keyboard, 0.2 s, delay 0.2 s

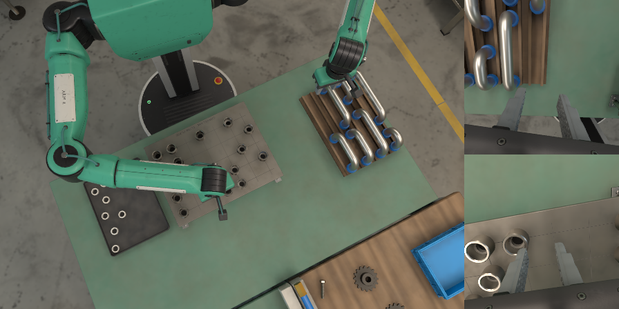R -61 1115 147, -1 100 0, -90 -1 -44, 35. L 291 1005 465, 0 100 0, -95 0 -31, 42. Base. Camera 2081, -1 97 24, 100 1 0

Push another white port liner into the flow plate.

R> a46 s9
